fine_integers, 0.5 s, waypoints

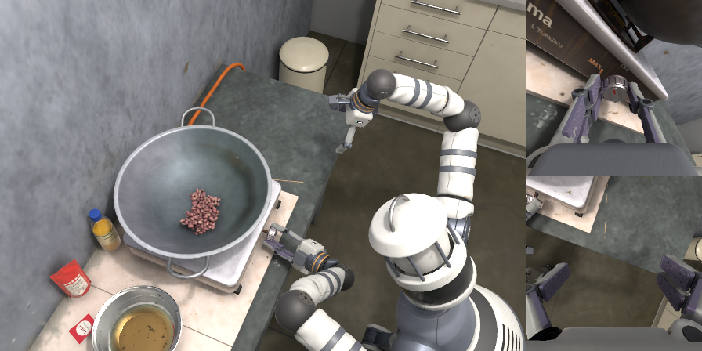R 395 -384 272, 34 -4 -94, 34 -93 17, 120. L 472 -126 48, 94 -29 -18, -7 -69 73, 40. Camera 260 477 1304, 21 -52 -83, -92 -39 0
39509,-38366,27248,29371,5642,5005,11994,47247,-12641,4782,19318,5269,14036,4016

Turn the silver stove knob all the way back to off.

39496,-38387,27284,29370,5642,5014,12000,47288,-12722,4823,22336,2632,15942,2824
